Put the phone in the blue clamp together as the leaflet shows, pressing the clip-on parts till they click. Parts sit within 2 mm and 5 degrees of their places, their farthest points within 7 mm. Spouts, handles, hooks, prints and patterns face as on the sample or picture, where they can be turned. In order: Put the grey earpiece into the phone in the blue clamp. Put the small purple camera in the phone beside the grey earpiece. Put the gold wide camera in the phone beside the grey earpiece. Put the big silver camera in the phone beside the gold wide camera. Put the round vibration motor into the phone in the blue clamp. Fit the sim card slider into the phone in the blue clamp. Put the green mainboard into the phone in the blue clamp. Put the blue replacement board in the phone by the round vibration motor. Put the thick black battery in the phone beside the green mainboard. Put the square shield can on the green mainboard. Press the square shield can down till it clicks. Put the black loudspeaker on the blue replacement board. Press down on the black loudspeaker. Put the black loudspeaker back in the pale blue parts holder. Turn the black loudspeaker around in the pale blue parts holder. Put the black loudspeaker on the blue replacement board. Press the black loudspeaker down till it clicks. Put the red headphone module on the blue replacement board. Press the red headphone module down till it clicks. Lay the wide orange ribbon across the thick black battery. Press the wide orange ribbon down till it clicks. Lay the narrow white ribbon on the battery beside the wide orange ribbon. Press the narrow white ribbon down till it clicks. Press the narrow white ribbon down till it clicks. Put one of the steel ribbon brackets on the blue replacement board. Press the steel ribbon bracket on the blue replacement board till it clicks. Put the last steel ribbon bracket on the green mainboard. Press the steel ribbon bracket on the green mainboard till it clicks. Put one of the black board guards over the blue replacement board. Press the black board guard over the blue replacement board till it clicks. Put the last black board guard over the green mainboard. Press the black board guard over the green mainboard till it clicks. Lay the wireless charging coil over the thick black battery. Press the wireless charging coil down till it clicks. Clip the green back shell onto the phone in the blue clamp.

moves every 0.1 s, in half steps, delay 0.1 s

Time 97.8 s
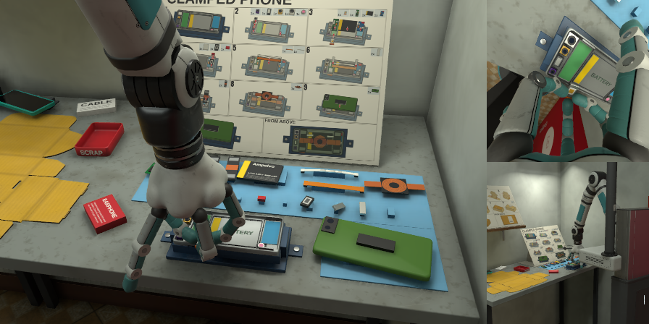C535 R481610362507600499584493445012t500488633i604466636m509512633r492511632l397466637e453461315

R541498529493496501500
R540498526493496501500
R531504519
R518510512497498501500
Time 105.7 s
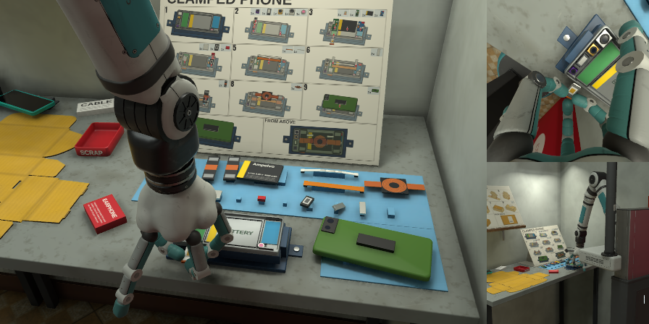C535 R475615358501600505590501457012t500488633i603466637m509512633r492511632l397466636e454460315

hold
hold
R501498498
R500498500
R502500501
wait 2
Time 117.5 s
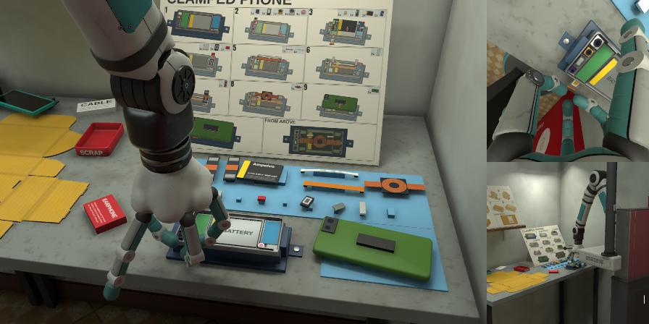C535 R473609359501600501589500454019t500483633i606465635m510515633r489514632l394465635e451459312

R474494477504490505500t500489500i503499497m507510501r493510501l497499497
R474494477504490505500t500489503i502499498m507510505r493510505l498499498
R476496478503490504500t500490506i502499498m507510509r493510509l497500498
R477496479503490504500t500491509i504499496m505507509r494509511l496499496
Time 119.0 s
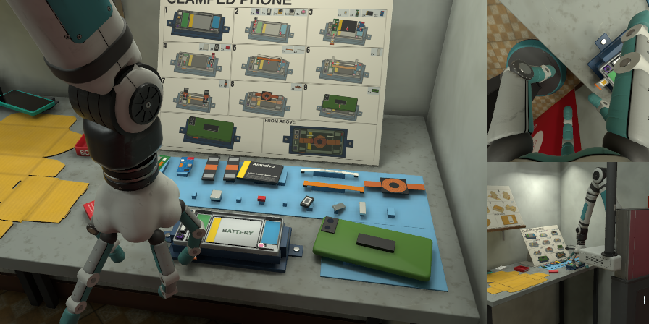C535 R463608351495600504594506467076t500454646i611464631m527538647r473537647l387464629e447455306

R502520501
R503526504
R503524504
R503512504
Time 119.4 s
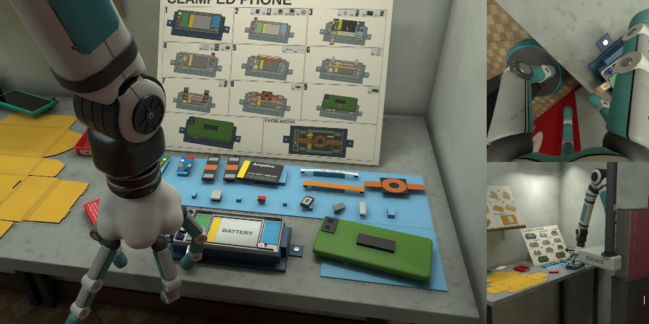C535 R464612352495600504594506467076t500454646i612464630m527538647r473537647l387464629e449457310

R503500506
R502494508
R501494507
R501494507
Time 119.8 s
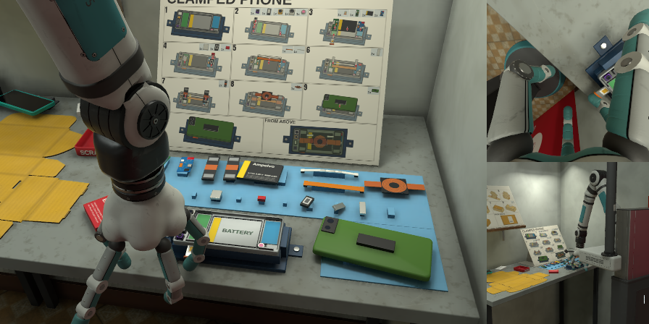C535 R464613354495600504594506467076t500454646i612464630m527537647r473537647l387464629e450458312

R501496507
R502496510
R502496513
R502496513
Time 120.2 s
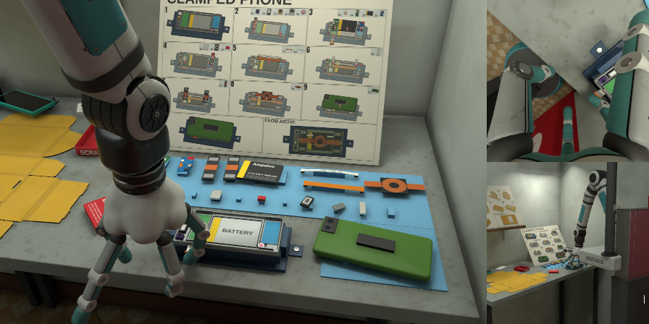C535 R464613356495600504594506467076t500454646i612464630m527537647r473537647l387464629e450458313

R503496511
hold
hold
hold
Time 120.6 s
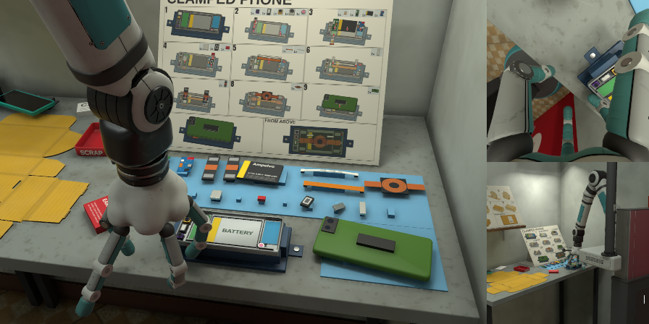C535 R465612358495600504594506467076t500454646i612464630m526537647r473537647l387464629e450459313

R501490494
R498480490500498500500
R498470490500496500500
R498468495501490498500
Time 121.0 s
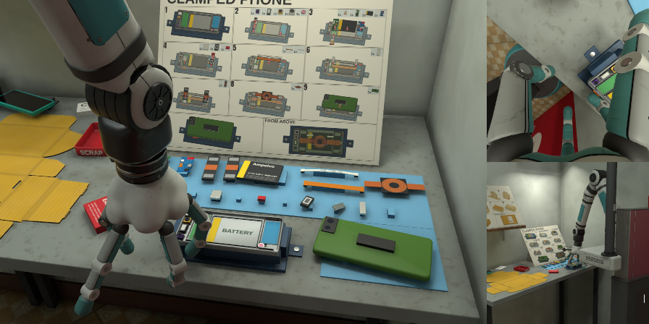C535 R465610358495600504594506467076t500454646i612464630m527537647r473537647l387464629e449458311

R498478504501476498500
R497490510499462497500
R497494514498452495500
R497496514498446495500
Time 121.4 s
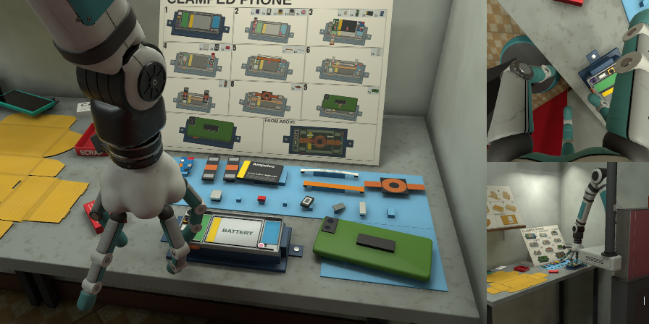C535 R464606358496600504599504484076t500454646i612464630m527537647r473537647l387464629e447456308

R497496514497446496500
R496496512497450496500
R498498508497462496500
R498498504499474497500
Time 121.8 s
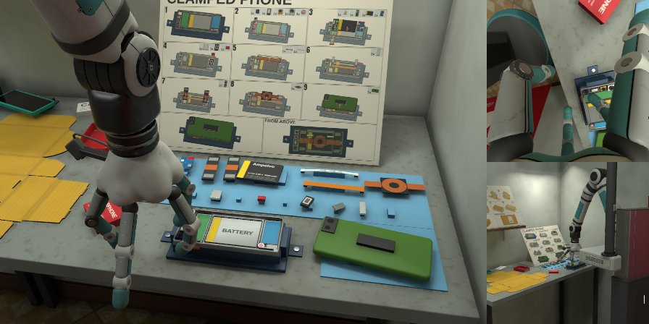C535 R463605362499600501596500526076t500454646i612464630m527537647r473537647l387464629e446457310

R499498502
hold
R502498496500500500500
R502498496
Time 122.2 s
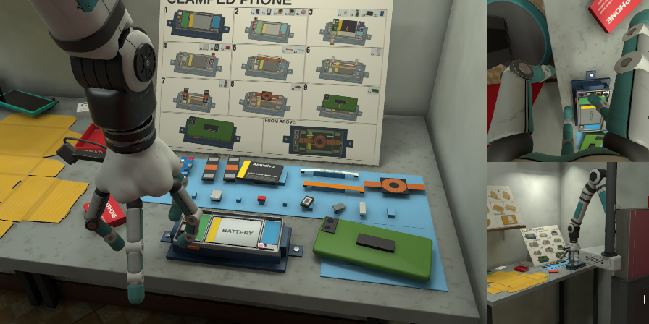C535 R463605363500600500594500534076t500454646i612464630m527537647r473537647l387464629e445457311

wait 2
R498498517500492500500t500502500i501500499m498497498r502497498
R495500538500482500500t500506496m496494494r504494494
R492500566500470500500t500509491m494492490r506492490
R490500587500460500500t500511488m494492488r506491488
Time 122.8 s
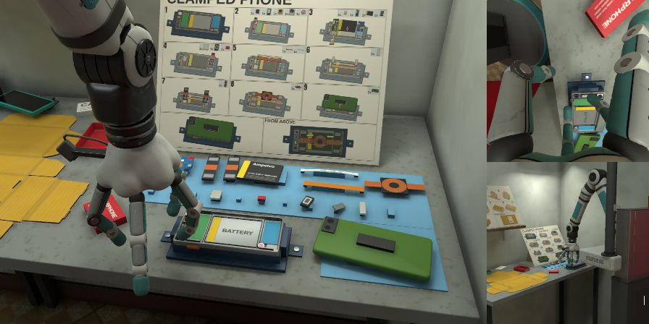C535 R463605367500600500592500540070t500456645i611464631m525534644r475534645l387464629e445458313

R487498602502454501500t500510491m494492492r506492492
R488498604502452501500t500510495m494492496r506492496
R488498604500452500500m493491499r506491499
R488500604500452500500m496495499r504495499
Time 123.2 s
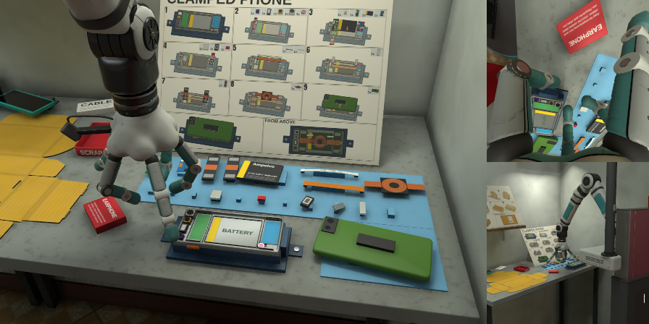C535 R460605388500600500574500567044t500470633i611464631m518524633r483524633l387464629e445464324

R487500602502452501500t500503499m497495499r504495499
R488500595502456501500t500505499m497496499r503496499
R491506577502464501500t500506500m498497500r502497500
R493516555502474501500
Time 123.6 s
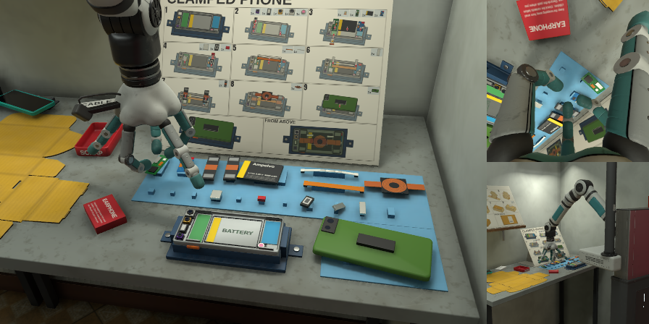C535 R457606410500600499546501589029t500476632i611464631m513517632r488517633l387464629e444474336

R497524530502486501500t500501499m499499499r501498499
R499528511503494499500t500504497i499500500m496495497r504495497l504501504
R500518500t500501499i502499498m499499499r501499499l500499500
Rt500504498i501500499m498498498r502498498l503501502
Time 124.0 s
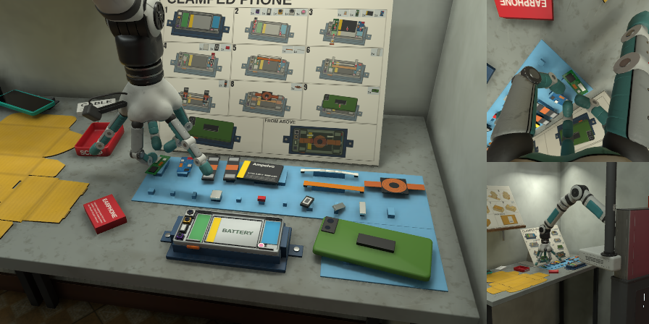C535 R456611419500600500533500594019t500481631i609465633m510514631r490513631l388464630e444481343

R502498496t500499502i504499496m502502502r498502502l499499498
hold
Rr498502502
Ri502499498l499500499
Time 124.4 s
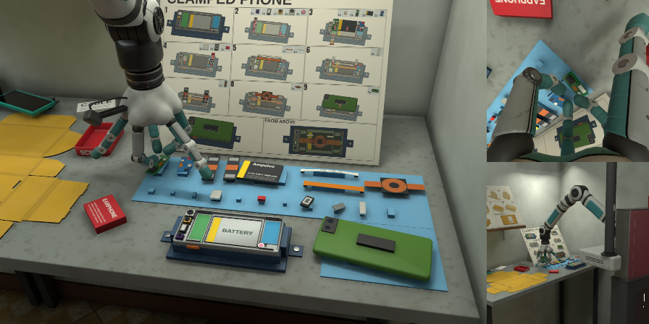C535 R456612419500600500534500594020t500481632i609465632m511515632r489514632l389464630e444481343

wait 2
R493504496i504499496l500500501
R487510495
R484516496l499500500
R487520495
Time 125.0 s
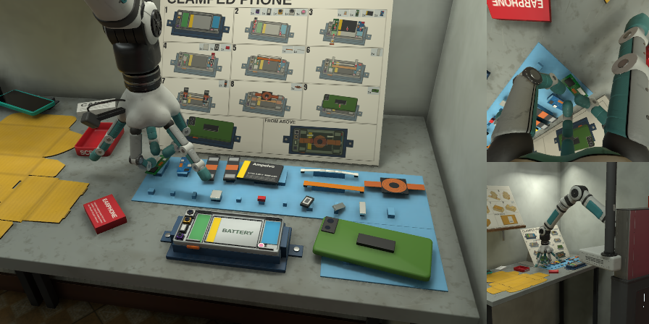C535 R455613418500600500534500594022t500481633i609465633m511515633r489515633l387463629e443482343

R493520496
R497514496
R501506498
hold
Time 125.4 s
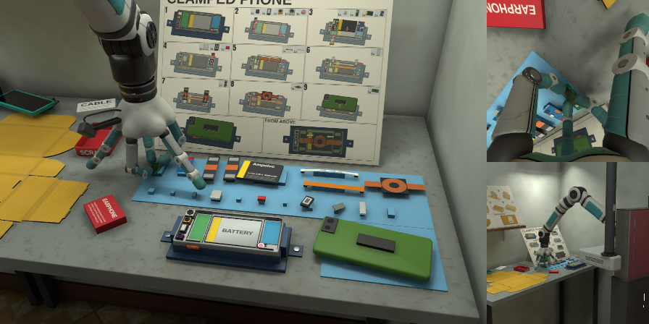C535 R453617418500600500534500594022t500481633i609465632m511515633r489515633l388464630e443484345

hold
Rt500503500m498498500r502497500
Rt500505500m497496500r503496500
Rt500505500r503496500
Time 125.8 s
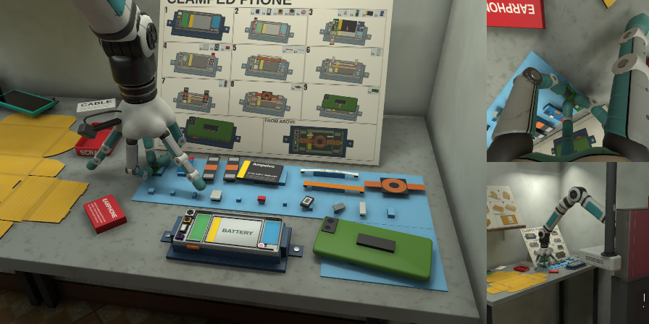C535 R453617418500600501534499594020t500482633i609465632m511514632r490514633l388464630e443484345

Rt500505500m497496500r503496500
R501500498t500501498i503499497m500500499r501500499l501500500
Rt500502498i501499499m499499498r501499498l502501502
Ri499500501m498499498l503501503
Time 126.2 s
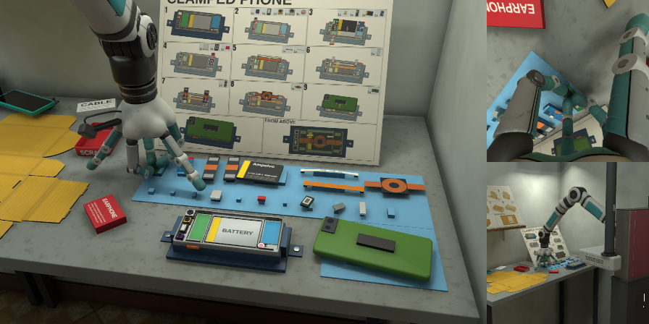C535 R453618418500600500534499594014t500485633i609465633m509512633r491511633l389464631e443484345

Rl502501502
Ri498501501l502500501
Rl502500501
Ri499500501l501500501
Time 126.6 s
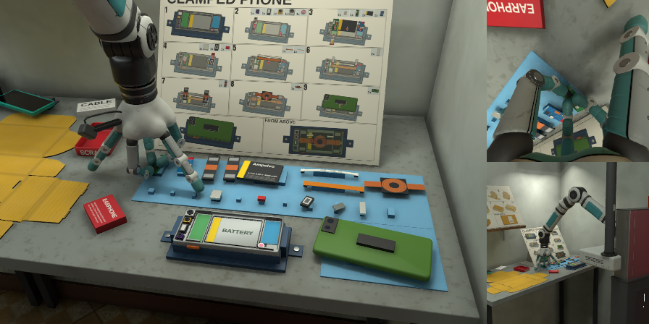C535 R453618418500600500534499594014t500485632i607465634m509512632r491512632l393465634e443484345

Ri495501503l504502503
hold
Ri497501502l502501501
R499496497i499501501l503501502
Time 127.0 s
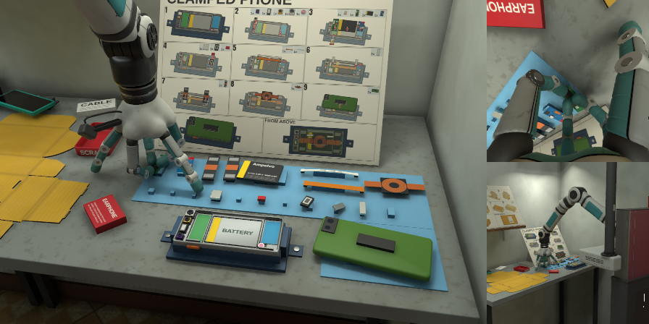C535 R453618418500600500534500594014t500485632i602467637m509512632r491512632l395466636e443484345

R499494497
R501492498
R502490496
hold
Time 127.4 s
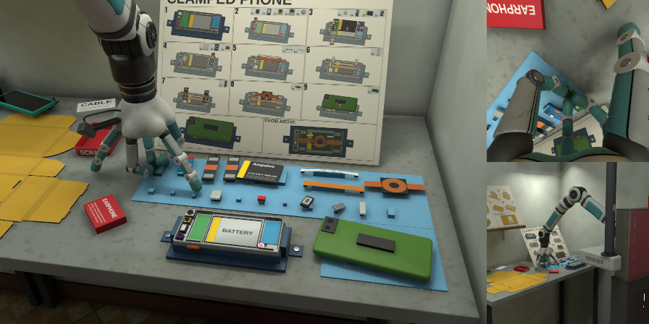C535 R453617418500600500534500594014t500485632i602467638m509512632r491512632l397467637e443484345

hold
hold
R501480498
R503462495
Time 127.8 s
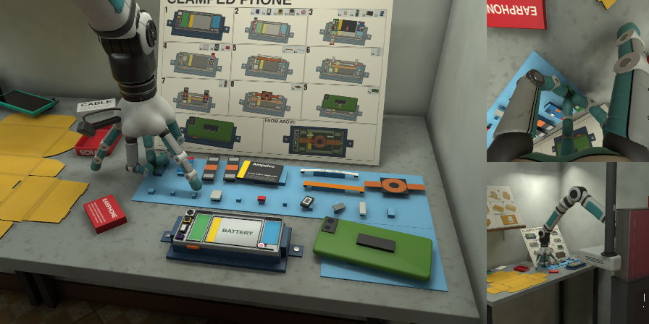C535 R453616418500600500534500594014t500485632i602467638m509512632r491512632l398467638e443483344

R509456482499500502500
R516464466499498502500
R528478443499494502500
R539490423498492504500
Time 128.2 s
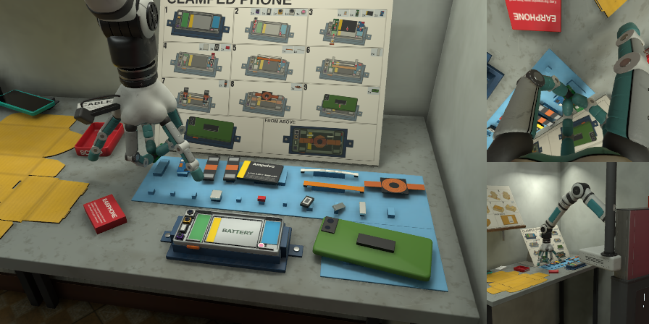C535 R455608413499600500533500595014t500485632i602467638m509512632r491512632l398467638e443478340

R545496411496492503500
R547498407496492503500
R546498405498492504500
R548498405498490504500
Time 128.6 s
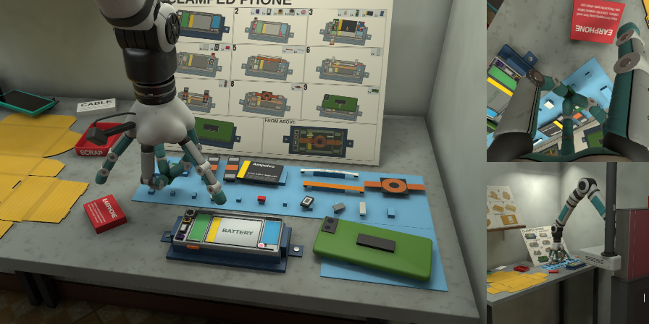C535 R466608392497600498526502597014t500485632i602467638m509512632r491512632l398467638e449468328

R547498407498490504500
R544498413498492504500
R538500425496494503500
R528502443496494503500
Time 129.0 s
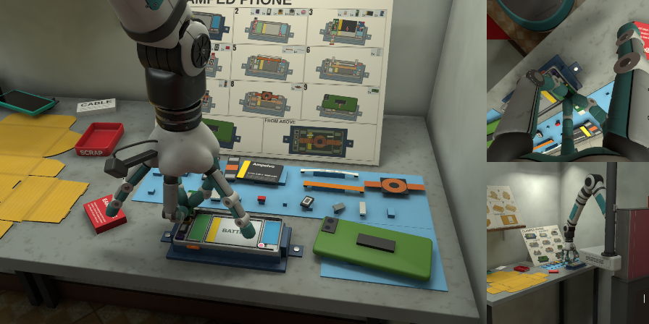C535 R475608373494600497520504598014t500485632i602467638m509512632r491512632l398467638e454463320

R517510464
R508518481
R504514493
hold
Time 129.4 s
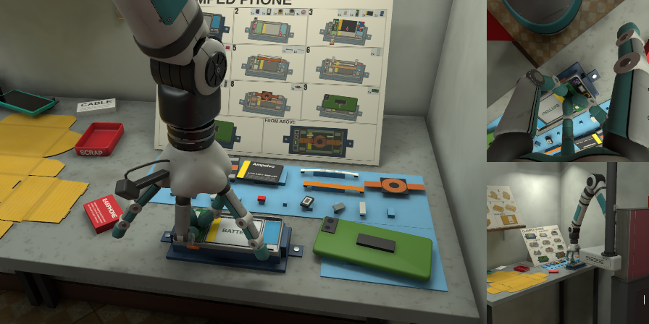C535 R477611369493600496518505598014t500485632i602467638m509512632r491512632l398467638e456464320

hold
R499498497
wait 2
R501502498
R500506500497502501500
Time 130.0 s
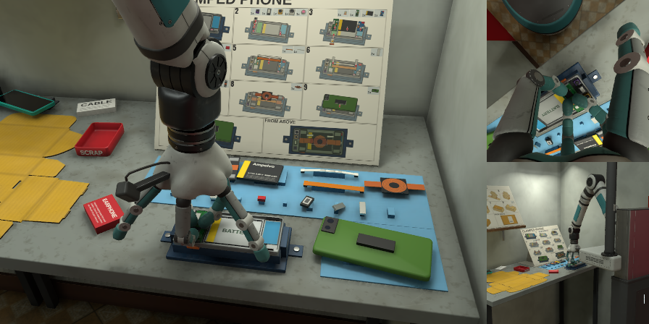C535 R477611369493600496518505598014t500485632i602467638m509512632r491512632l398467638e456464320

R500506500
R501502503
hold
hold
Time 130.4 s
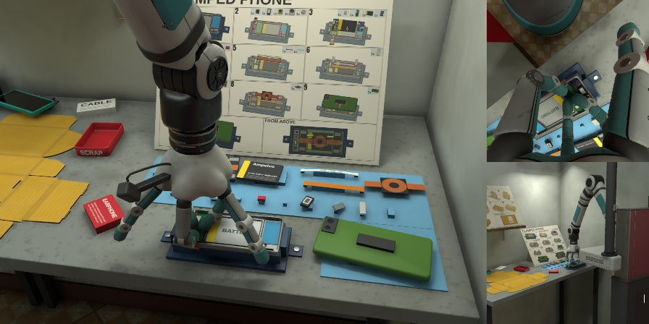C535 R477612369493600494519507598014t500485632i602467638m509512632r491512632l398467638e456465321

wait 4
R503498499
hold
hold
R501500498
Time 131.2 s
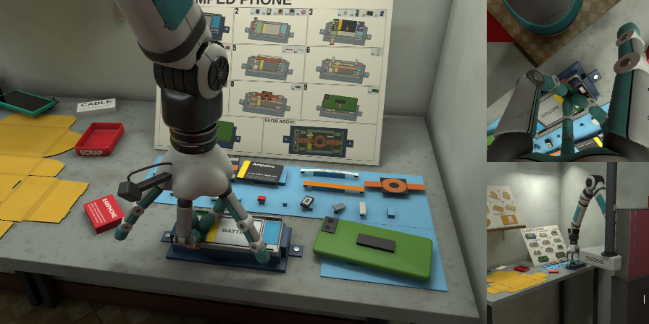C535 R477612369493600494519507598014t500485633i602467638m509512632r491512632l398467638e456465321

Rt500502499m499498498r501499500
hold
hold
Rt500501499m499499499
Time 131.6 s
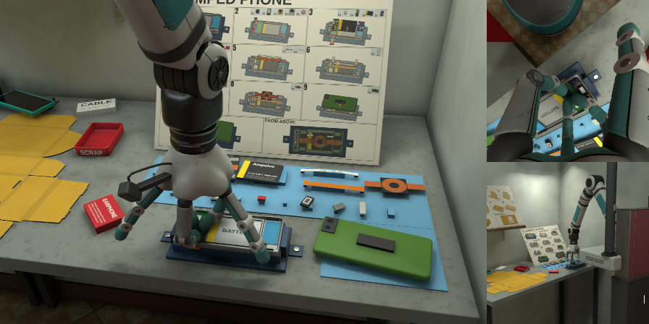C535 R477612369493600494519507598014t500485633i602467638m509512632r491511632l398467638e456465321

Rt500500499m500500501r500500499
Rt500499500m500501500
Rm501501500r499501500
Rt500498500m501502500r499502500
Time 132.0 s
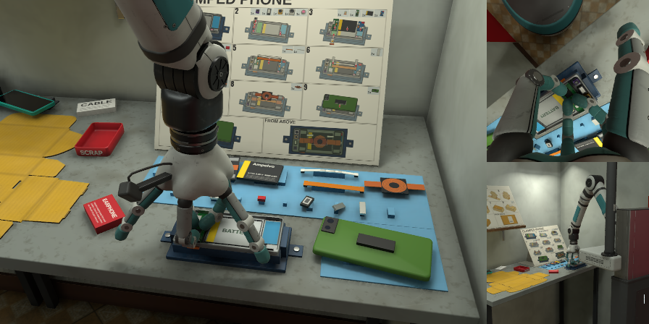C535 R477612369493600494519507598014t500484632i602467638m509512632r492511632l398467638e457465321

Rm502502500r498502500
Rt500497500
Rm502503501
R501492498
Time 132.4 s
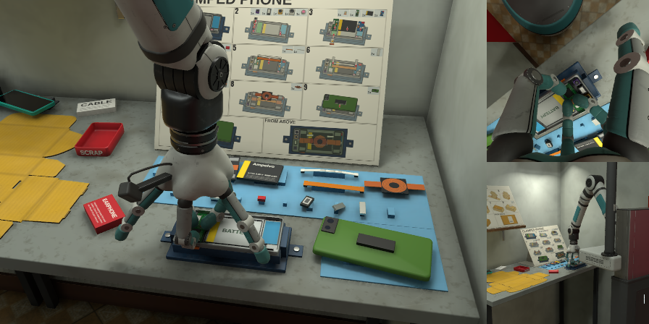C535 R477612369493600494519507598018t500482632i602467638m510513631r490513632l398467638e457465321

R501484498t500500501
R504482502i504499497m500501501r500501501l497499498
R510484510t500501500i507497495l493498495
R516488517i508497493l492497494
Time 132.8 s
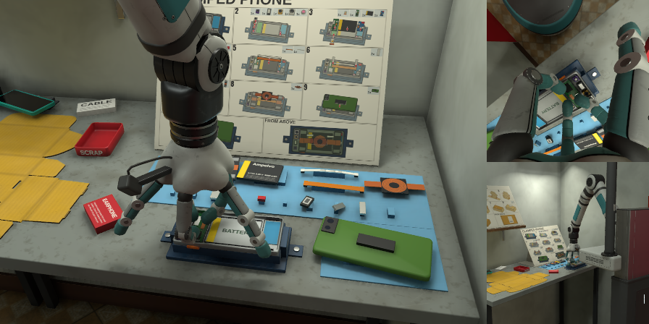C535 R478609370493600495519507598020t500481633i603467637m511515633r490514632l396467637e456464320

R515492519i507498494l494498494
R511494513i503499497l496499496
Rl497499497
Rl498499498
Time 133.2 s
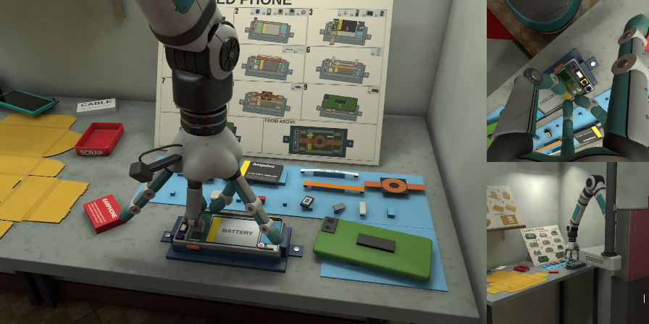C535 R481608374493600494519507598020t500482633i609465633m511515633r490514633l391465633e457465321

Ri504499496
Rl496499496
Rl496499496
hold
Rl498499497
hold
R498500508500498500500m500499500l497499497
R493500526501498498500t500504498i503499497m498497498r502497498l497499497
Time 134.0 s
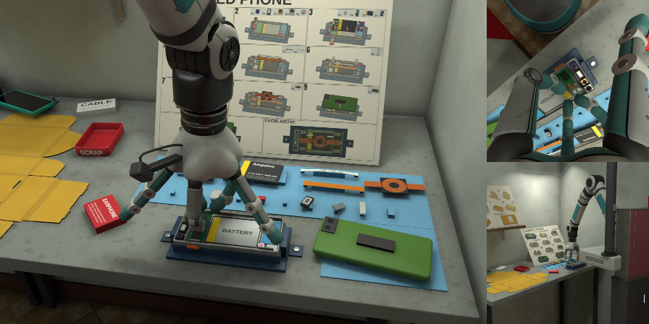C535 R481608374493600494519507598020t500482633i609465633m511515633r490514633l391465633e457465321

R488498552502496496500t500501500i504498496m499499500r501499500l496499496
R481496578503494495500t500502498i503499497m498498498r502498498
R474498595504494493500t500506496i501499499m496495496r504495496l499500499
R472500603505494491500t500501500i503499497m500499500r500499500l496498496
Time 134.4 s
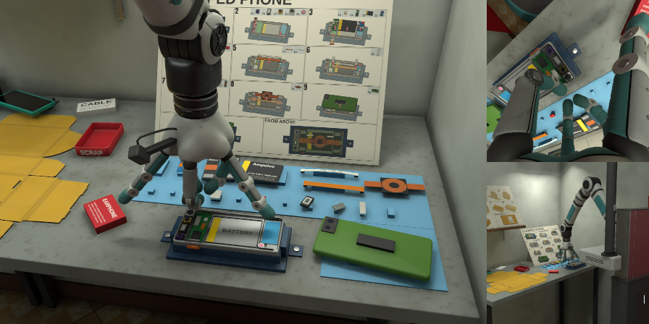C535 R478608387496600495516505599015t500484631i610465632m509513632r491512631l391465633e455468326

R474498604505492491500t500503499i501499499m498497499r501498499l498499498
R475498602506492494500t500497504i504499496m501502503r498503503l496499497
R477498590506494494500t500498502r499502502l496499496
R481500574503496495500
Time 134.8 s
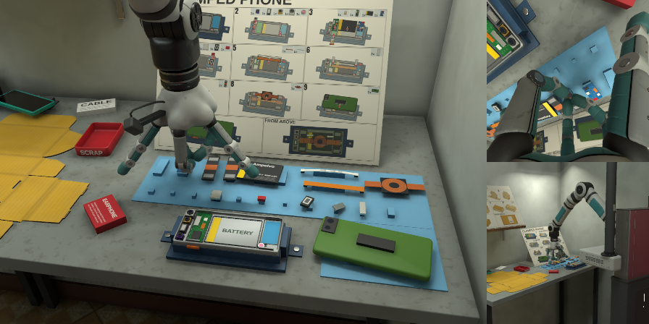C535 R472608410502600498511502599012t500486632i610464632m508511632r492511631l391465633e451476337

R486506552503496495500l497499497
R493518526
R500518509
hold
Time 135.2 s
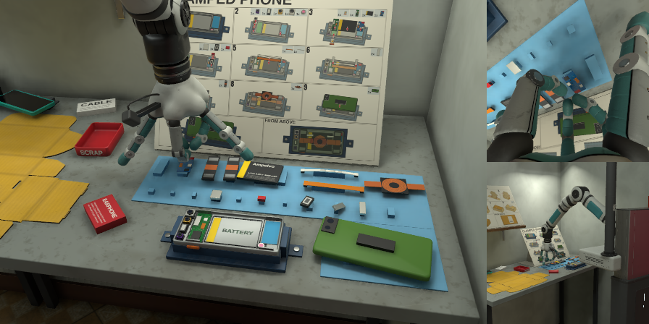C535 R469611420505600499509501600014t500485632i610464632m509512633r491512632l387464629e449483343

R501500498
hold
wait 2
R499510497
R500522496
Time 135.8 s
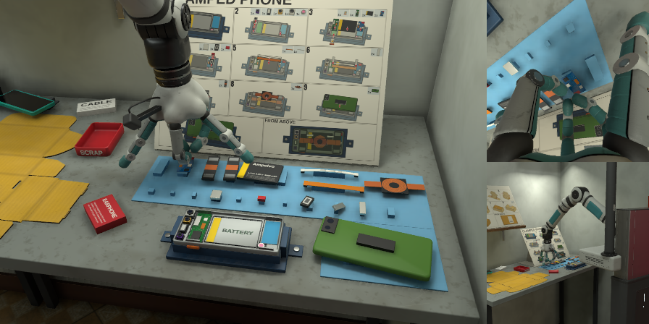C535 R469612420505600499509500600014t500485632i610464632m509512633r491512632l387463629e449484344

R500526496
R501522498
R501512498
hold
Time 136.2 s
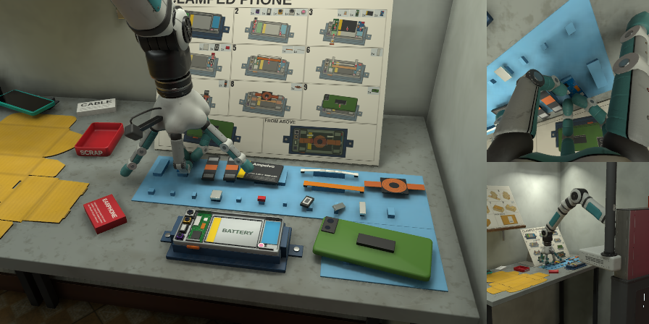C535 R469617420505600499509500600014t500485632i610464632m509512633r491512632l387463629e449487346

hold
Rt500501501m499498500r501499501
Rt500504501m497496500r503496501
Rt500505500r503496500
Rt500505500m497495499r503495499
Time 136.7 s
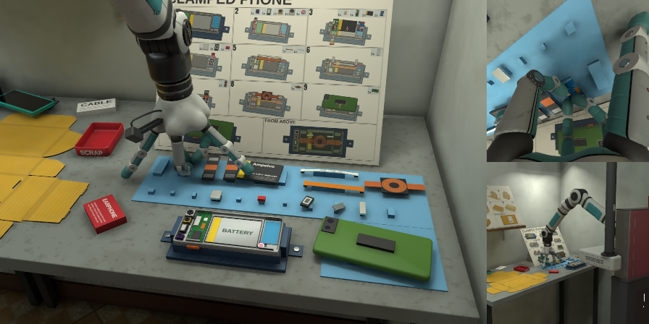C535 R469617420505600499509500600009t500488633i610464632m507510633r493510633l387463629e449487346

Rt500505500m498497499r504495499
Rt500505500m500500499r504495500
Rt500501498i502499498m498499498r502499498l501500501
Rt500502497i499500500l505501504
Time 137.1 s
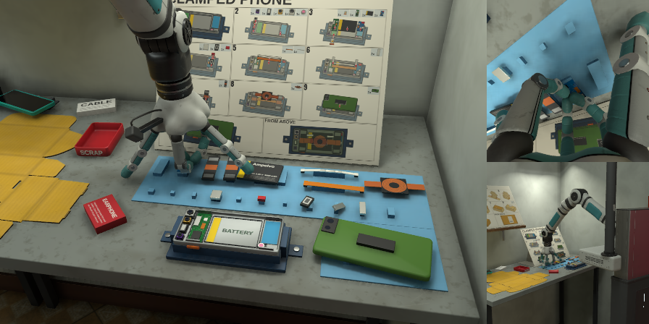C535 R469617420505600500509500600004t500491634i610464632m507508633r493508635l387463629e449487346

R499502497i498500501r502498496l506502505
Ri498501502r502499498l506502505
Rl505502504
Ri501500499l505502504
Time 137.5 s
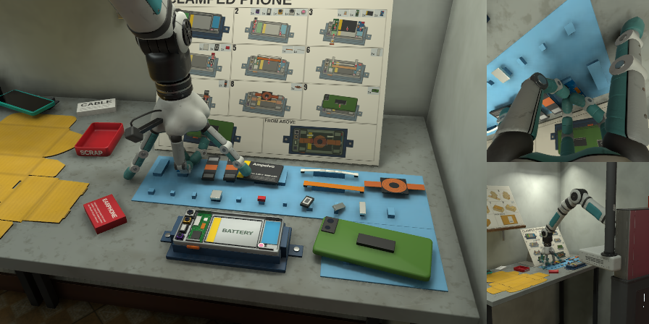C535 R469617420505600499509500600005t500490633i606465636m507508633r493508633l392465633e449487346

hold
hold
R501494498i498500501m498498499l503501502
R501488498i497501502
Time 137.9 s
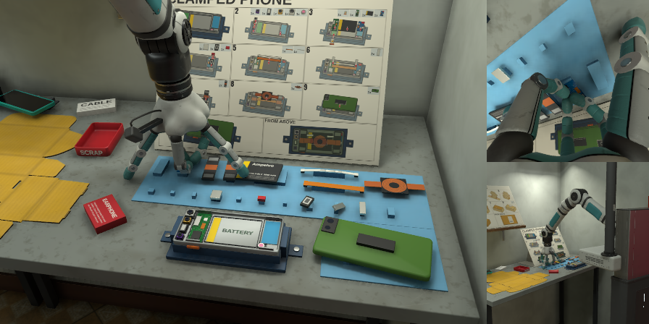C535 R469617420505600499509500600005t500490633i606466635m507508633r493508633l396467637e449487346

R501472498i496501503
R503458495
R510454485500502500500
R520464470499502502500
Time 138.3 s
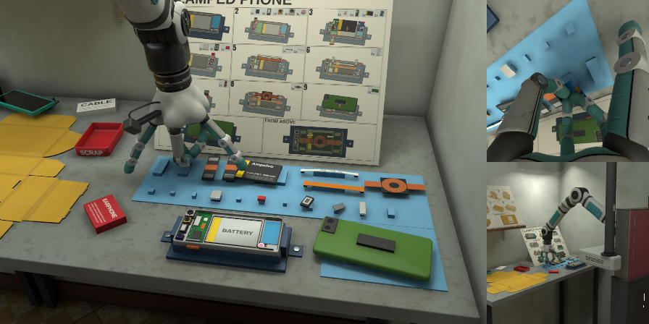C535 R470611419505600500509500600005t500490633i603467638m507508633r493508633l398467638e449482342

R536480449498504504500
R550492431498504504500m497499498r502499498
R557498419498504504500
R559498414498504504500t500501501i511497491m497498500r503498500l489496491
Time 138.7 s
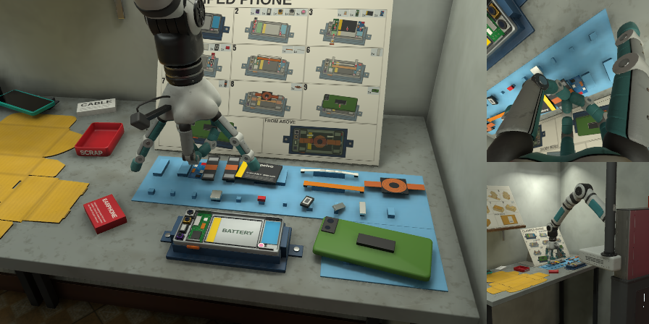C535 R478608408503600498511501599002t500492631i602467638m507507632r493507632l398467638e454476335

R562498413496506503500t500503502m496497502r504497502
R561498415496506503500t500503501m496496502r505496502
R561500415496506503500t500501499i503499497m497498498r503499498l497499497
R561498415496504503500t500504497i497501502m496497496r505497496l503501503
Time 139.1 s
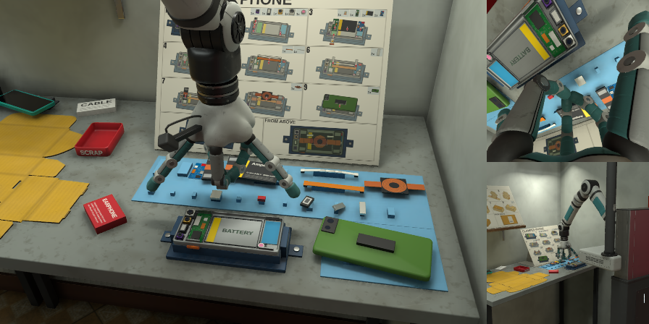C535 R489608392501600497515503599000t500493634i612464630m506506636r494505636l389464630e459472329

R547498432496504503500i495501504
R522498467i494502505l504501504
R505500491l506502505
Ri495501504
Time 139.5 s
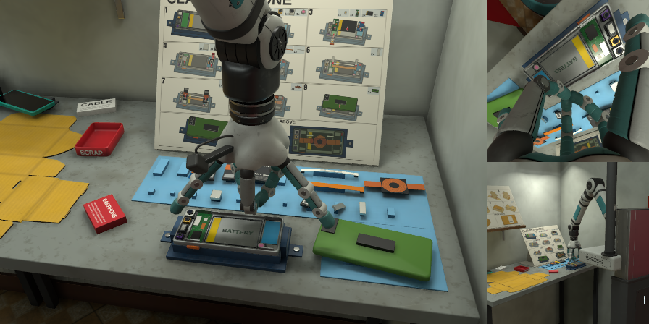C535 R499608378499600495517505598000t500494633i608465633m506506635r494505635l391465633e463469323

R496498503500500500500t500502498r504498497
R491496513t500496499i501500500m499502498r501502498l498500499
R480496530502500501500t500488501i506498495m505509499r496510499l494498495
R467498553503502499500t500484501i508498493m508514500r493513498l492498493
